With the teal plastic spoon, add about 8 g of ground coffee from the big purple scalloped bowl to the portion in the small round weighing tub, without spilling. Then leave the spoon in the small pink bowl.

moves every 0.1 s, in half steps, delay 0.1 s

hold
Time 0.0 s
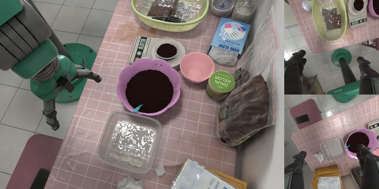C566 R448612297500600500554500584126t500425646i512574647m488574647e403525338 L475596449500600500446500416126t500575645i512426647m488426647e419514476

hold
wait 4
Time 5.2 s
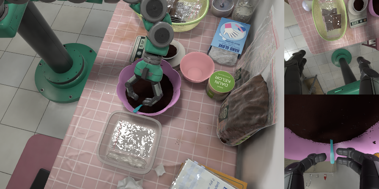C566 R483668316470571437590501457022t500480629i512519631m488519631e448591372 L475595449500600500446500416126t500575645i512426647m488426647e419514476

hold
hold
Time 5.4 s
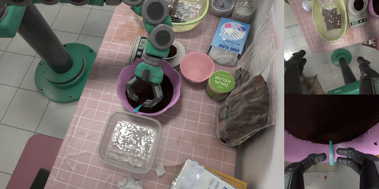C566 R483668316470571437590500457022t500480629i512519631m488519631e449591371 L475595449500600500446500416126t500575645i512426647m488426647e419514476

hold
R497502497
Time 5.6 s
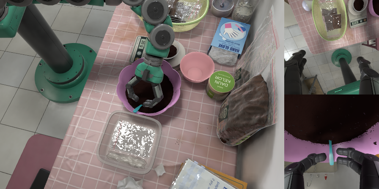C566 R483668316470571437590500457022t500480629i512519631m488519631e449591371 L475595449500600500446500416126t500575645i512426647m488426647e419514476

R495506493
R492508488
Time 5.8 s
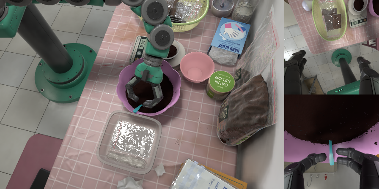C566 R483669315470571437590500457022t500480629i512519631m488519631e448591371 L475595449500600500446500416126t500575645i512426647m488426647e419514476

R491510484
R491510486
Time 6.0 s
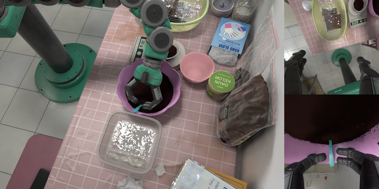C566 R482670313470571437590500457022t500480629i512519631m488519631e448591370 L475595449500600500446500416126t500575645i512426647m488426647e419514476

R494510492
R497506495
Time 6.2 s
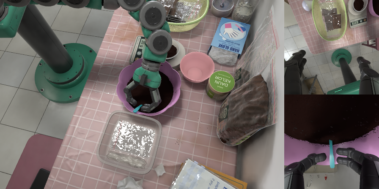C566 R481671312470571437590500457022t500480629i512519631m488519631e448591369 L475595449500600500446500416126t500575645i512426647m488426647e419514476

hold
Rt500503500i500497500m500497500
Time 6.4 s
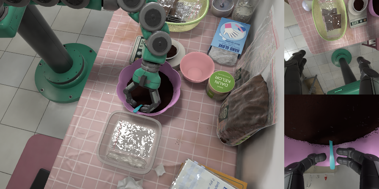C566 R481671312470571437590500457022t500480629i512519631m488519631e448591369 L475595449500600500446500416126t500575645i512426647m488426647e419514476

Rt500505500i500495500m500495500
Rt500505500i500495500m500495500
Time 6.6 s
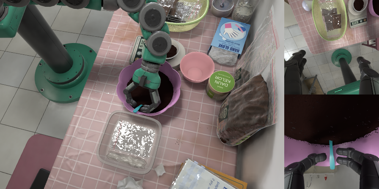C566 R481671312470571437590500457018t500482629i512517631m488517631e448591369 L475595449500600500446500416126t500575645i512426647m488426647e419514476

Rt500504500i500495500m500495500
Rt500503500i500495500m500495500
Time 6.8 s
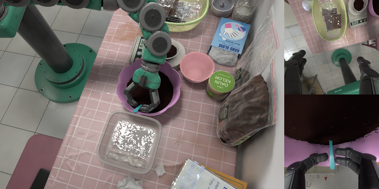C566 R481671312470571437590500457012t500485630i512514631m488514631e448591369 L475595449500600500446500416126t500575645i512426647m488426647e419514476

Rt500503500i500495500m500495500
Rt500503500i500495500m500495500
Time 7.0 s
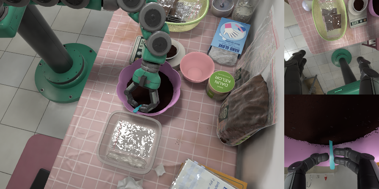C566 R481671312470571437590500457008t500486630i512511631m488511631e448591369 L475595449500600500446500416126t500575645i512426647m488426647e419514476

Rt500504500i500495500m500495500
Rt500499500i500497500m500499500
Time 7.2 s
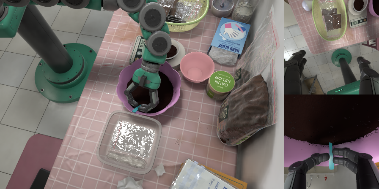C566 R481671312470571437590500457005t500487630i512508631m488509632e448591369 L475595449500600500446500416126t500575645i512426647m488426647e419514476

R500500500t500501498i500499498m500498498
Rt500502498i500499498
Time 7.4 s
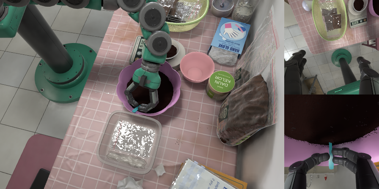C566 R481671312470571437590500457005t500487630i512508631m488509631e448591369 L475595449500600500446500416126t500575645i512426647m488426647e419514476

Rt500504498i500498499m500497498
hold
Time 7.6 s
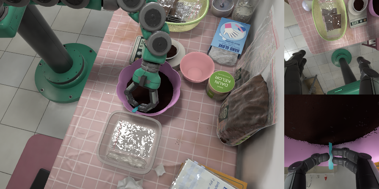C566 R481671312470571437590500457004t500487629i512508630m488508630e448591369 L475595449500600500446500416126t500575645i512426647m488426647e419514476

hold
R500496497
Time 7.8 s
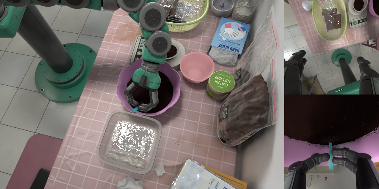C566 R481671312470571437590500457004t500487629i512508631m488508631e448591369 L475595449500600500446500416126t500575645i512426647m488426647e419514476

R498492496e494500495
R498488493
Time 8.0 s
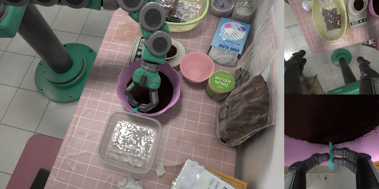C566 R481670312470571437590500457004t500488629i512508631m488508631e447591369 L475595449500600500446500416126t500575645i512426647m488426647e419514476

R498486493501498501500
R501486499503498500500
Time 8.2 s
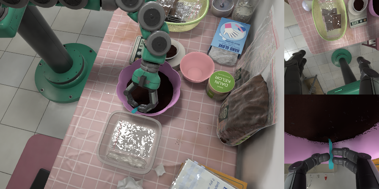C566 R480668311470572437590500457003t500488629i512508631m488509631e447590368 L475595449500600500446500416126t500575645i512426647m488426647e419514476

R503492503504498498500
R505500510508500497500
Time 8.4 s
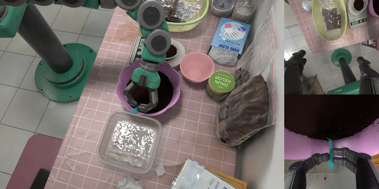C566 R481667311471573438591500458003t500488629i512508631m488509631e446589368 L475595449500600500446500416126t500575645i512426647m488426647e419514476

R505504515511500497500
R508506515512500495500
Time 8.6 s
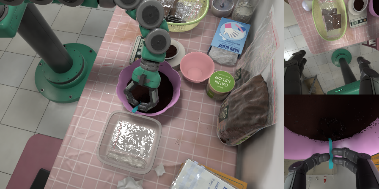C566 R481668313472575441591501458003t500488629i512508631m488509631e446588367 L475595449500600500446500416126t500575645i512426647m488426647e419514476

R508506515512500492500
R506508514514500494500
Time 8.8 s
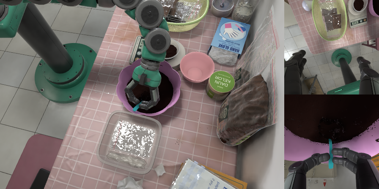C566 R482669314474579444591500458003t500488629i512508631m488509631e445586366 L475595449500600500446500416126t500575645i512426647m488426647e419514476

R505508515517500493500
R505508515518500492500t500502499i500497498m500497499
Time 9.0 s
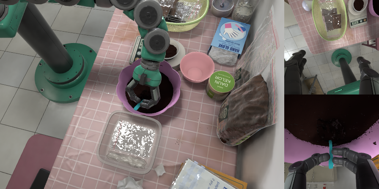C566 R483670316476582449591501458003t500488629i512508631m488509631e445585365 L475595449500600500446500416126t500575645i512426647m488426647e419514476

R506506514519500490500
R506508511523500489500
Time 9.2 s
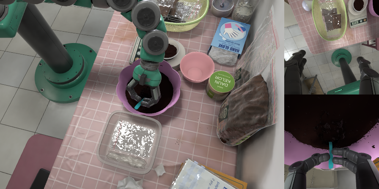C566 R484671318478586455591501458003t500488629i512508631m488508631e443583363 L475595449500600500446500416126t500575645i512426647m488426647e419514476

R506508511528500487500e476486460
R505508510532500485500
